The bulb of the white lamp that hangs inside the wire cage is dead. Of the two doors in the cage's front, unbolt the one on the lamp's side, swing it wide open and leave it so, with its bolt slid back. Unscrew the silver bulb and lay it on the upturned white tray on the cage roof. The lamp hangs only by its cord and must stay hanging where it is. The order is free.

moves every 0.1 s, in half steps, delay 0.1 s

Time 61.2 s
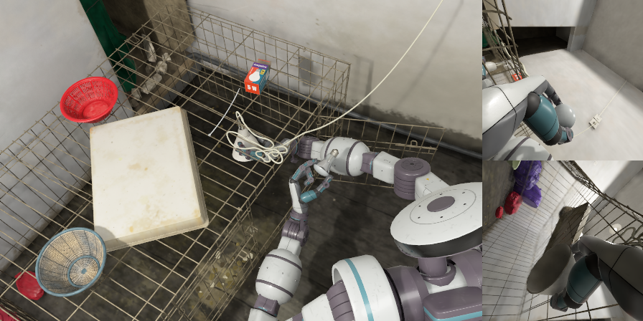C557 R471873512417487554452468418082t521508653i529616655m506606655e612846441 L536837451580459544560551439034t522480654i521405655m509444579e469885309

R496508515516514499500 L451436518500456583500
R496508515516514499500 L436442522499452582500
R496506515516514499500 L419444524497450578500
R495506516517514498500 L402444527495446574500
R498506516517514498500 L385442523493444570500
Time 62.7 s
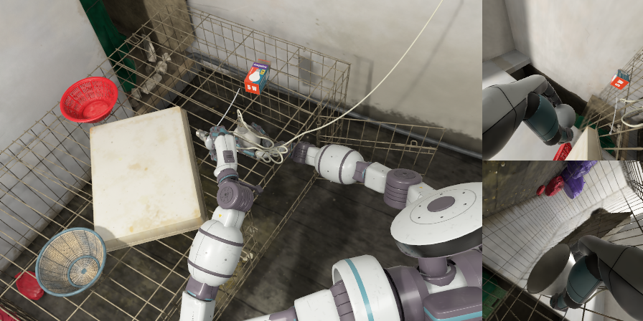C557 R470875523435465568428499431082t521508653i529616655m505605655e605851435 L445799460446554564487570430034t522480654i521405655m509444579e431832308

L359526494440476523500
L364540491439484514500
L374550488441490508500
L394552485448496503500
L415546483458500499500
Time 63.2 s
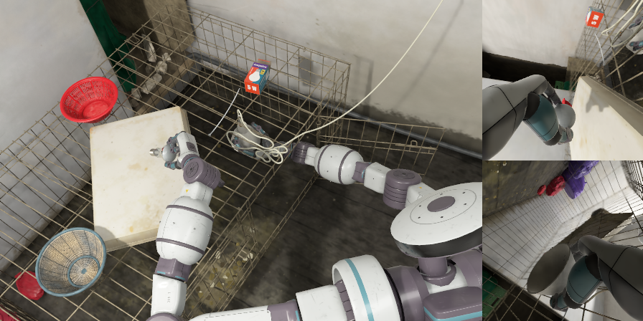C557 R470875523436464567428500431082t521508653i529616655m505605655e604851434 L408808456426564521492523403034t522480654i521405655m509444579e424793308

L441534486472500497500
L463522492484500498500
L484508498
L496504499498500499500
hold
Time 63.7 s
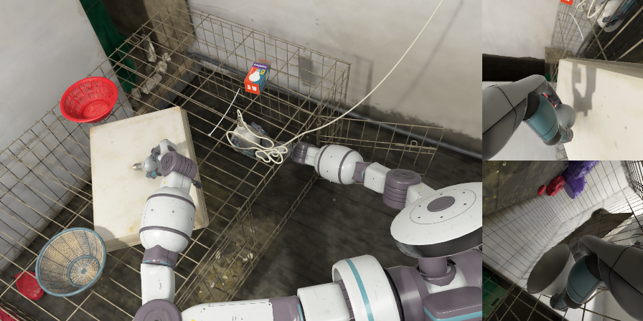C557 R470875523436464568428500431082t521508653i529616655m505605655e604851434 L394816453426567506492500400034t522480654i521405655m509444579e424780311

L500500500
L500500500
Rt500513500i501489501 L500504500
L500510500
L500512500
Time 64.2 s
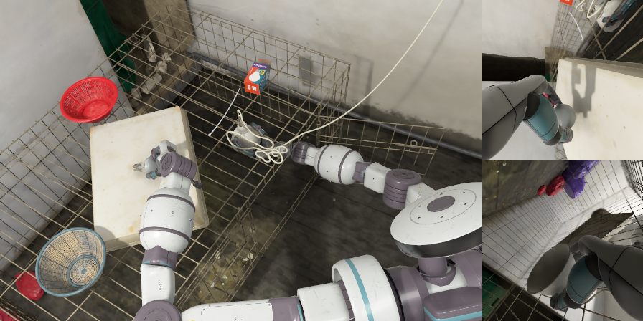C557 R470875523436464568428500431082t521508653i529616655m505605655e604851434 L393817453427568506492500400034t522480654i521405655m509444579e424781310

L500514500
L500514500
L500512500
L499512502
L499514502
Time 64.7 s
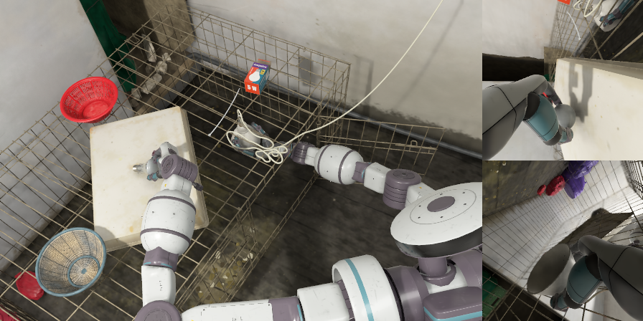C557 R470875523436464568428500431082t521508653i529615655m505605655e604851434 L393820453427568506492500400034t522480654i521405655m509444579e424782310

L500512500
L500512500
L503512500
L503512500
R500500500500500500500 L500500500
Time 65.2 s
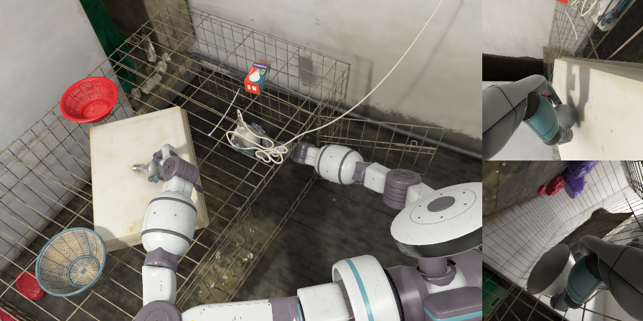C557 R470875523436464568428500431082t521508653i529615655m505605655e604851434 L394823453426567506492501400034t521479653i521405655m509444579e424783310

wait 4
Rt502513500
Rt502511500i500491501 Lt500490499i501509499
Rt501504500i500496500m500499500 Lt500496500i500504500
Rt499500500i500501500m500501500 L500500500t500501500i500499500
Rt500499500
Ri500501500m500501500 Lt500501500i500499500
Rt500499500m500501500
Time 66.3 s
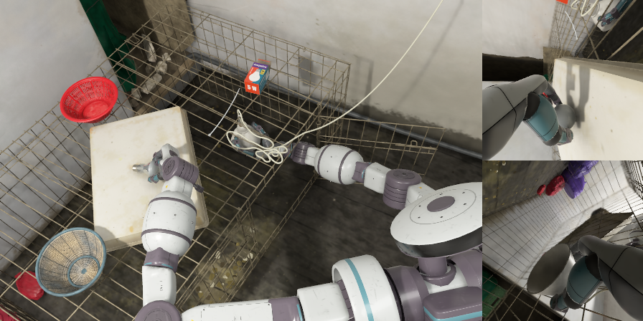C557 R470875523436464568428500431085t521506653i530617654m506607655e604851434 L394823453427568506492500400037t521481654i521404655m509444579e424783310

Rt500498500i500502500m500503500 Lt500502500i500498500
Rt500492500i500506500m500507500 Lt500506500i500494500m500501503
Rt501489500i500510500m500513500 Lt500508500i500492500m500500507
Rt501488500i500510499m500514500 Lt500510500i500490500m500500507
Rt501490499m500513499 Lt500509500i500491500m500500508
Rt500491499m500511500 Lm500500507
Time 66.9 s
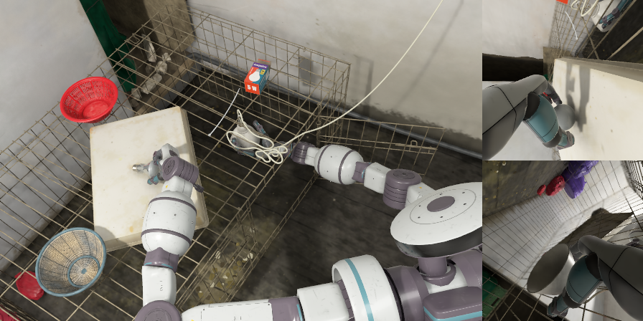C557 R470875523436464568428500431112t521493653i530629654m505621655e604851434 L394823453427568506492500400051t521491654i521394655m509445586e424783310

Lm500501506
hold
hold
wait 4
L502498501
L503498500
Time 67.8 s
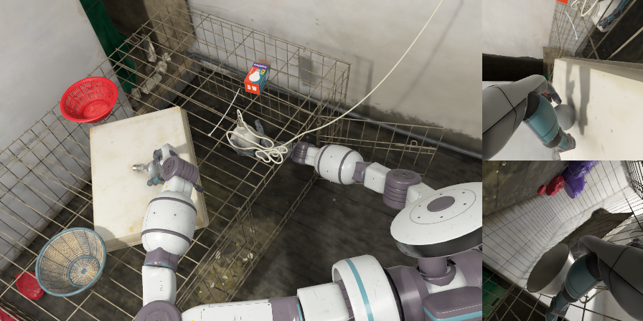C557 R470875523436464568428500431119t521486652i530630653m505630655e604851434 L394823453427568506492500400057t521495654i521389655m509446592e424783310

hold
hold
L502498501
hold
L503496500
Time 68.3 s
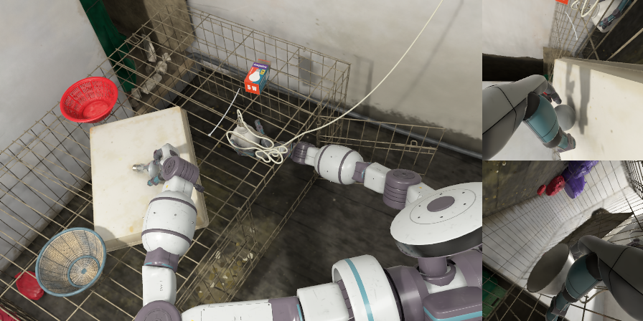C557 R470875523436464568428500431119t521486652i530630653m505630655e604851434 L394822453427568506492500400057t521495654i521389655m509446592e424783310

L506494499
R505502496 L511486498
R512504491 L520476497
R523508482 L529468494
R534512468e573526510 L536462492
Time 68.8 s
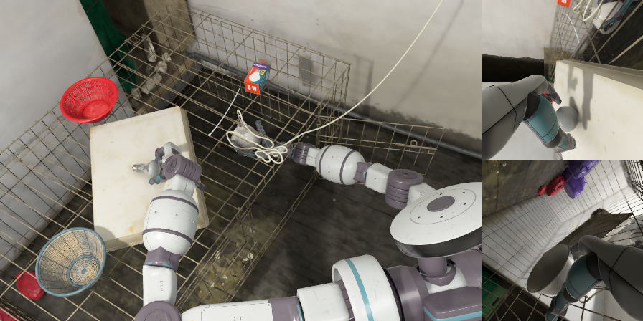C557 R471876522436464568428500431119t521486652i530630653m505630655e607852435 L397819453427568506492500400057t521495654i521389655m509446593e424782310

R552518457 L543456490
R564520445 L548450486
R573524440 L552450481
R578524436 L552452477
R578524436 L554454475
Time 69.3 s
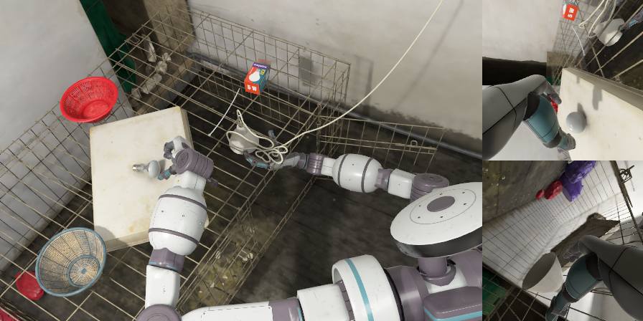C557 R485880510436465568427500432119t521486652i530630653m505630655e632863434 L408807449427568507492501400057t521495654i521389655m509446593e424783309

R575524436e596532475 L553454472
R570520443 L552460471
R565520446 L546466472
R556516455 L538472476
R548514463 L531478478
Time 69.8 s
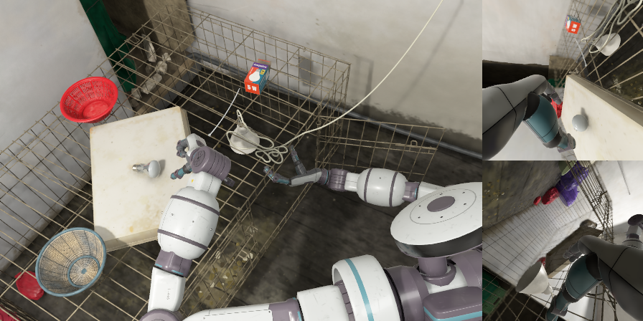C557 R505886494436465568427500431119t521486652i530630653m505630655e658873427 L422796442427568507492501400057t521495654i521389655m509446593e424785308

R535510474 L521488486
R524508481 L512494491
R514504488 L505496496
R510502493
hold
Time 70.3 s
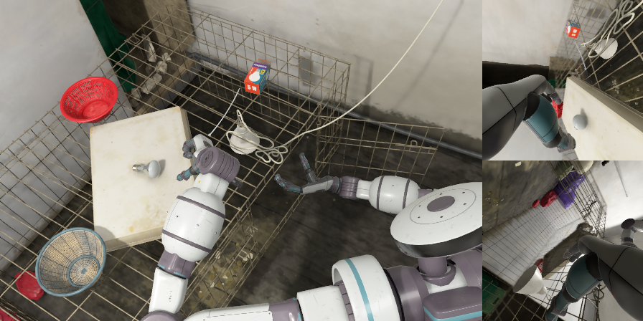C557 R514889487436464568428500431119t521486652i530630653m505630655e668876422 L428792438427568506492501400057t521495654i521389655m509446593e424785308

hold
hold
R500502500
hold
R498502499
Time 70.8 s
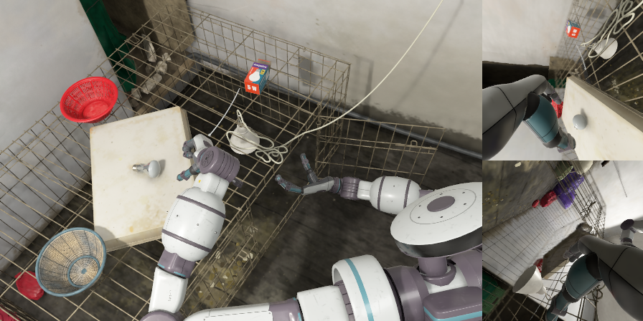C557 R515889486436464568428500431119t521486652i530630653m505630655e669876422 L428792438427568506492500400057t521495654i521389655m509446593e424785308

hold
hold
hold
hold
hold
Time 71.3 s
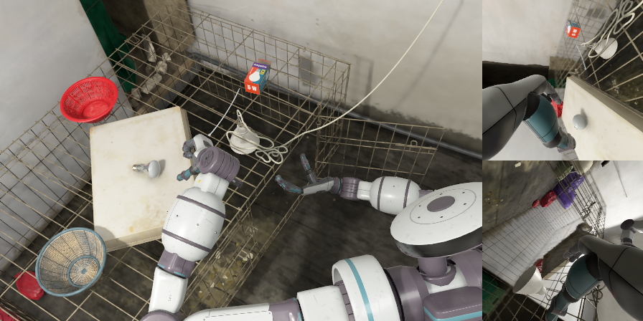C557 R514889486436464568428500431119t521486652i530630653m505630655e668876422 L427792438427568506492500400057t521495654i521389655m509446593e424785308

hold
hold
hold
hold
hold
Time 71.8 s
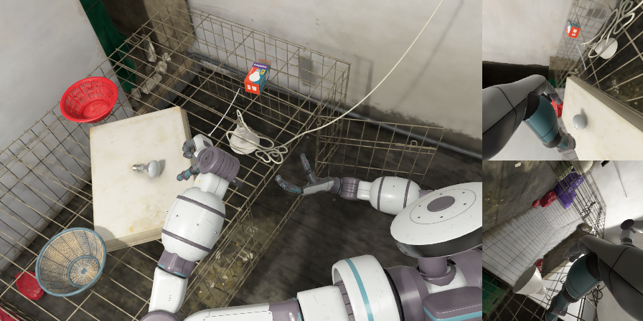C557 R514889486436464568428500431119t521486652i530630653m505630655e668876422 L427792438427568506492500400057t521495654i521389655m509446593e424785308

done
